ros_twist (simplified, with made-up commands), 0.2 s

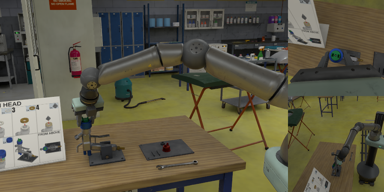R 780 -223 1024, 28 -41 -87, -83 -56 0, 45. Base. Camera 490 720 1383, 5 -96 -26, -100 -5 -2

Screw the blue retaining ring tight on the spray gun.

twist: {linear: {x: 0.004, y: 0.001, z: -0.001}, angular: {x: -0.03, y: -0.01, z: -1.28}}
gripper: {position: 0.035}
cmd_vel: {linear: {x: 0.000, y: 0.000}, angular: {z: 0.00}}
